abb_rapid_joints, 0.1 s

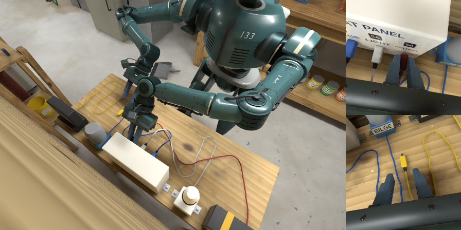R joints 62 60 -72 134 -148 79 73, 469 -206 56, 73 2 -69, 2 -100 -1, 36. L joints 94 1 -99 76 -121 79 88, 585 -48 67, 60 8 -80, 14 -99 0, 14. Torso joints 337. Camera 690 223 658, -40 -33 -85, -66 75 2
T_ROB_R: MoveAbsJ [62.5,60.1,-72.1,134.1,-147.8,78.6,73.0], vmax, fine, tool0;
T_ROB_R: g_MoveTo 35.8;
T_ROB_L: MoveAbsJ [93.8,1.1,-98.9,75.7,-121.4,79.1,88.5], vmax, fine, tool0;
T_ROB_L: g_MoveTo 13.7;
Set_torso [337.3];

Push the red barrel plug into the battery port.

T_ROB_R: MoveAbsJ [62.4,60.1,-72.1,133.8,-147.7,78.4,72.9], vmax, fine, tool0;
T_ROB_L: MoveAbsJ [93.6,0.9,-99.1,73.8,-122.2,77.8,87.4], vmax, fine, tool0;
T_ROB_L: g_MoveTo 0.0;
